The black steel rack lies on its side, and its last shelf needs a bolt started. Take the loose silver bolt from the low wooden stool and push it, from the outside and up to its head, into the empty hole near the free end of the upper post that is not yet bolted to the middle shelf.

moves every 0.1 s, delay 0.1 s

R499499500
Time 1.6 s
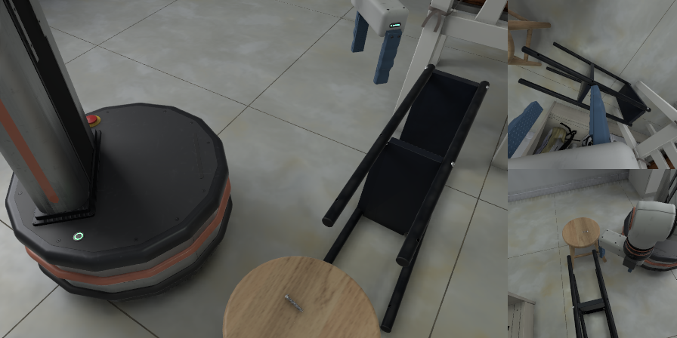C547 R549604422500600500479500598096e488530402

R501500496499501500500
R503501489498501499500
R503503482497501499500
R502507477496500499500
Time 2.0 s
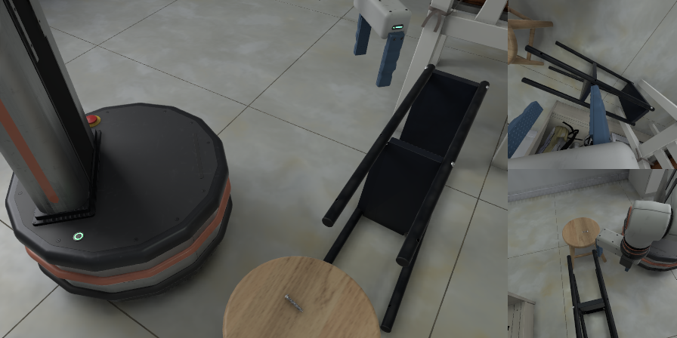C547 R550605418501600498480502598096e488530401

R500513471493498498500
R497519465491495497500
R494522459489493497500
R491523456487491497500
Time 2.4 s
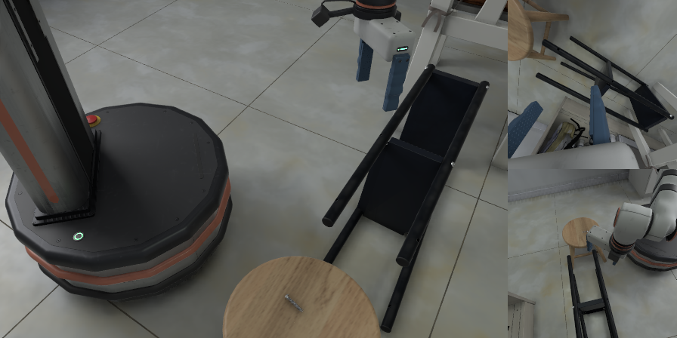C547 R550612404504599487475513596096e487535397

R490522454487490497500
R489520454486490498500
R488518454485489499500
R487516454485488500500
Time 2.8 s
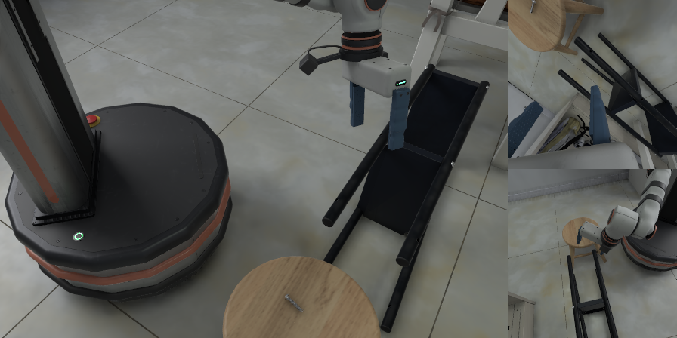C547 R546621384510594468461533586096e480543391

R486513454485487500500
R485511454485486501500
R484509456485485502500
R484508457484484503500
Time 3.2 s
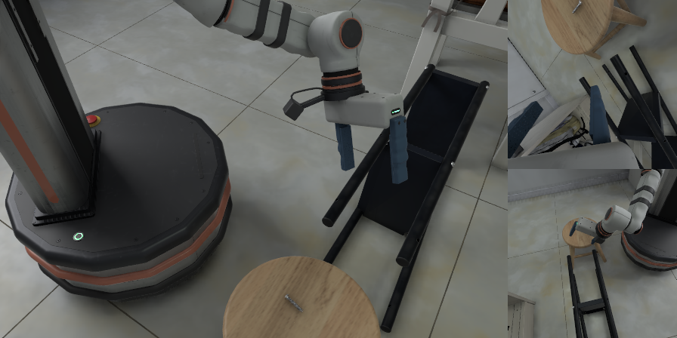C547 R540627363518585451444550566096e473549384

R483506458484483504500
R482503460484482505500
R482501462483482506500
R482501464483481507500
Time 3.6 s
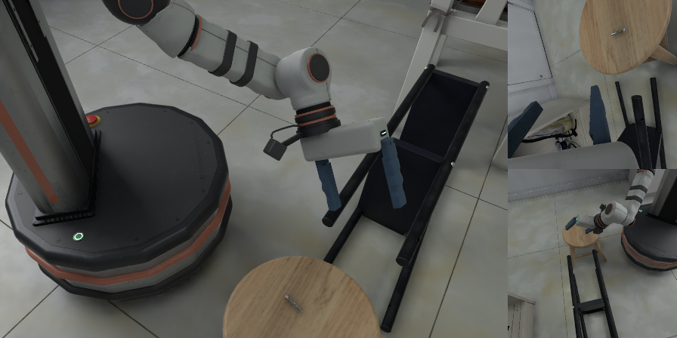C547 R532630344528573437426558535096e463554376

R481500466483480508500
R481499469483479509500
R481498472483478511500
R481498475483478512500
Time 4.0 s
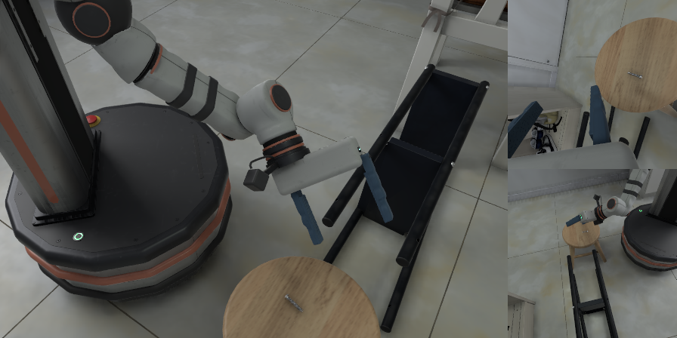C547 R524630330540560431414551494096e452556367

R481498479483477512500
R480499482484477513500
R480499485485478513500
R482500488486480513500
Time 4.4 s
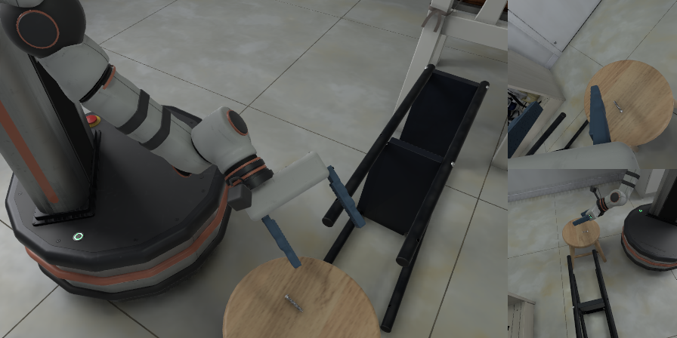C547 R515629321554551433416526453096e440554357

R485500492488483511500
R487501495491487509500
R490501497494491507500
R494500498496494504500
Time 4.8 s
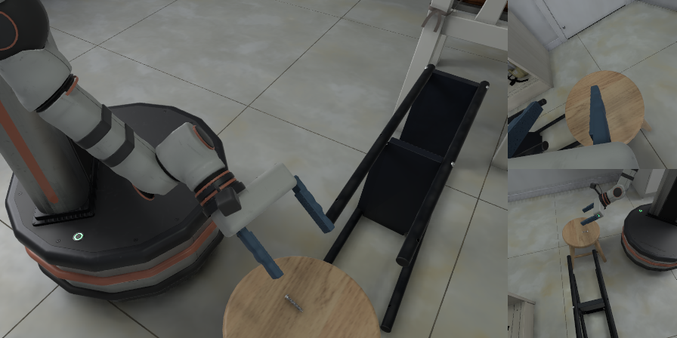C547 R509629317561550439428504431096e433552351

R497500499498497502500
hold
hold
hold
R500502500
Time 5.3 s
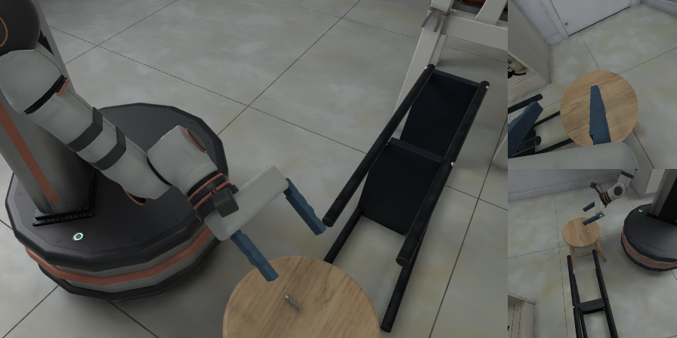C547 R507629317563550440431500428096e431551349

R500508500e500508500
R501515501e499517499
R500522501e501521500
R500526500e506522501
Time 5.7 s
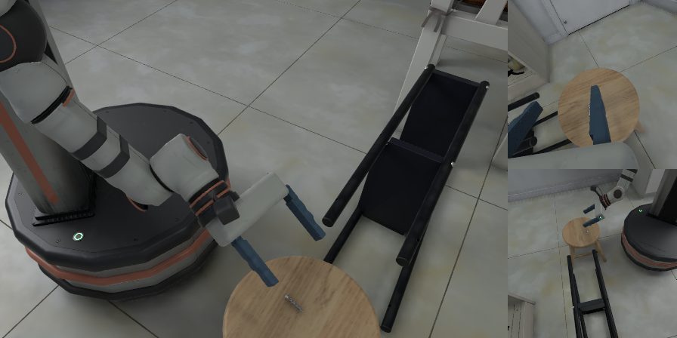C547 R508635317563550440431500428096e432555349

R500523500e504521501
R501519501e500520500
R500519501e499520499
R500520500e500520499
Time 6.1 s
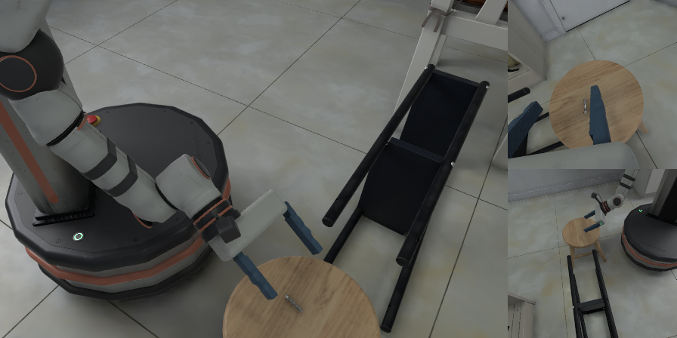C547 R508645317563550440431500428096e433564350

R500520500e500520499
R500518500e498520499
R500513501e494518498
R500506501e495511498
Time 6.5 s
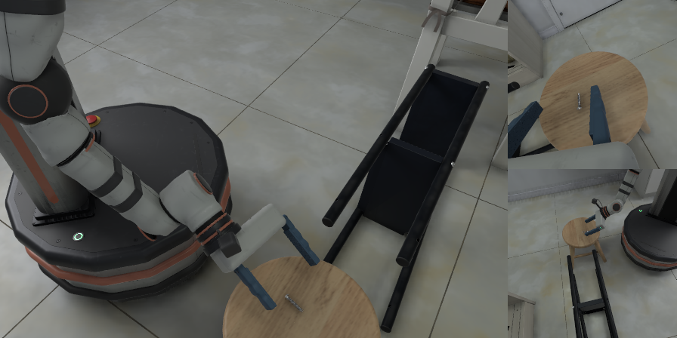C547 R507653317563550440431500428096e433573349

hold
hold
hold
hold
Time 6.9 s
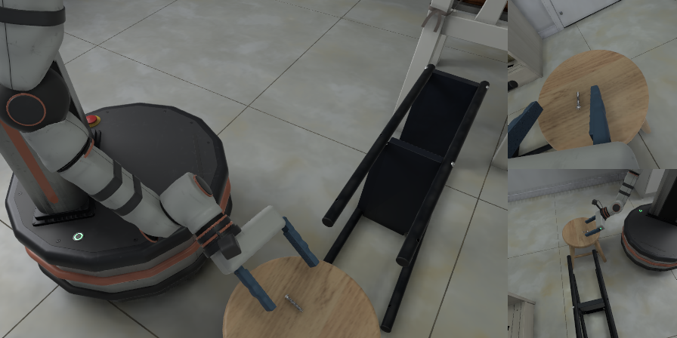C547 R507654317563550440431500428096e431576349

R503502503500500500478
R506504507500500500460
R509508511500500500460
R511511513500499500460
R510513511500499501460
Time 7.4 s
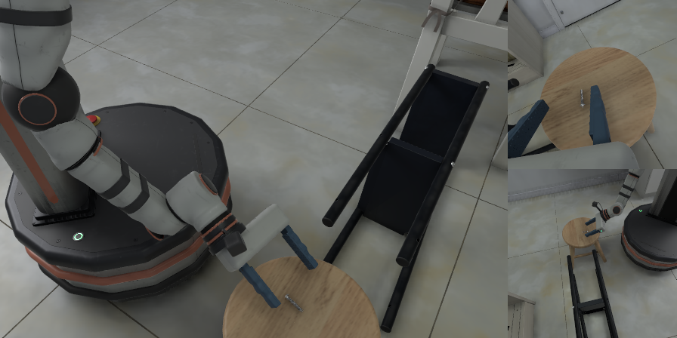C547 R510656319563550440431500428071e434577351

R507512508
R503509504
R501506502
R501503501
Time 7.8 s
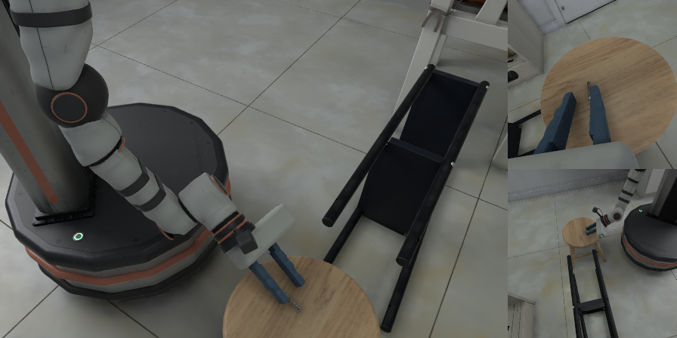C547 R513661323563550440431500427031e441579355

hold
hold
R500500500500500500470
hold
hold
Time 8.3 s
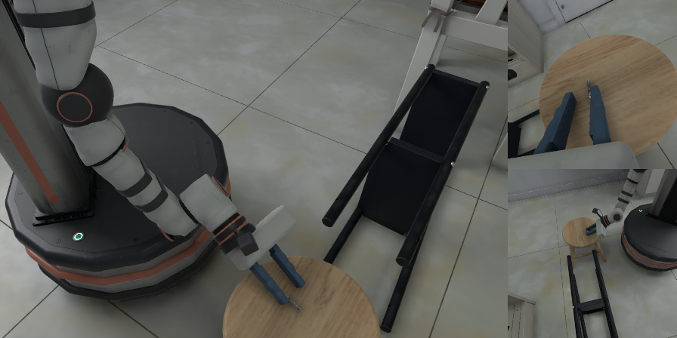C547 R513662323563550440431500427031e443579355

hold
hold
hold
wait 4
R500492502
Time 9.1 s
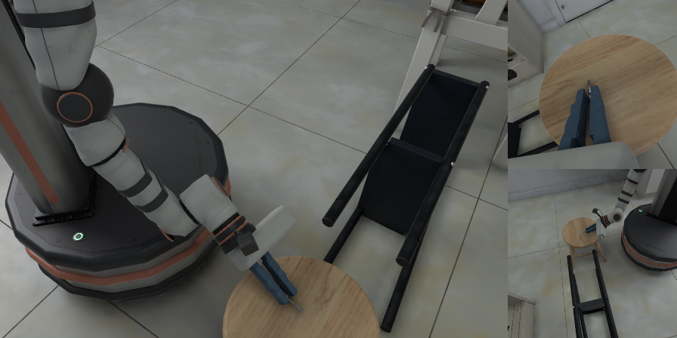C547 R513662323563550440431500427009e443579355

R500484504501500501500
R502475513503499504500
R505469523506498507500
R507471531508497510500
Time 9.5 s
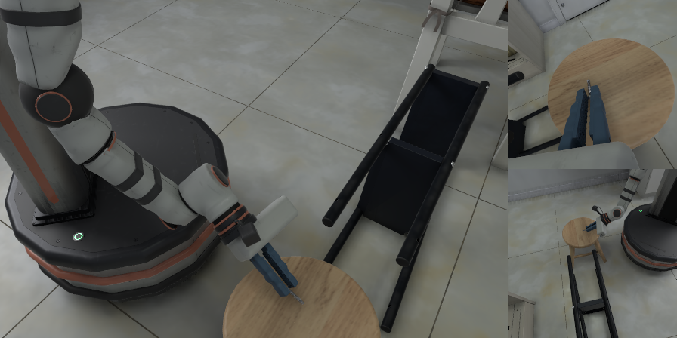C547 R514656326562554443432500427009e434578354

R509477535509497512500
R511484537510497513500
R512488539512497514500
R512492540513497515500
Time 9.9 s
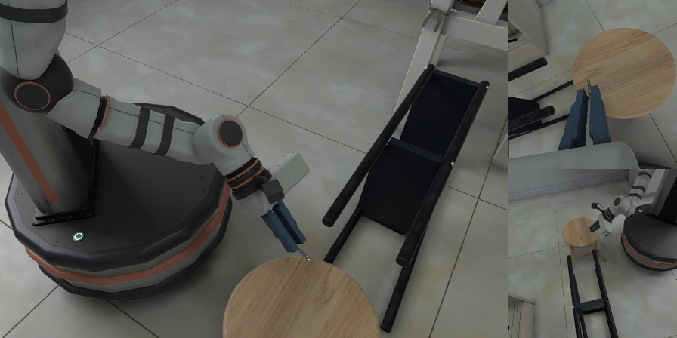C547 R517645340553571454436499423009e428578362

R513495540512496515500
R515498540512496514500
R516501540511497513500
R517504539509498510500
